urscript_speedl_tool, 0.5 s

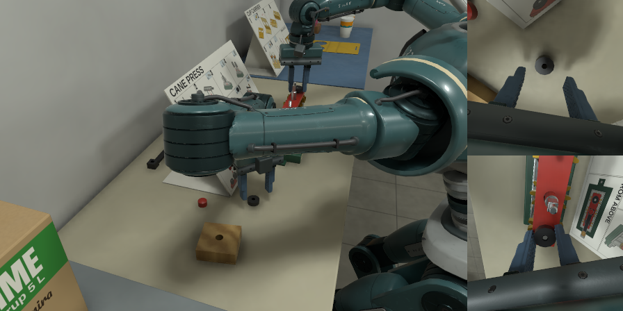R 178 404 979, 0 100 0, -100 0 -2, 28. L 42 522 653, 1 100 0, 92 0 40, 55. Base. Camera 570, -1 55 84, 100 2 0

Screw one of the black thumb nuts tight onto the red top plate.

speedl(in_tool([0.000, 0.000, 0.000, -0.01, -0.01, 1.75]), a=5) # right
rq_move(215) # right
speedl(in_tool([0.000, 0.000, 0.000, 0.00, 0.00, 0.00]), a=5) # left
rq_move(128) # left
set_base([0.000, 0.000, 0.000])
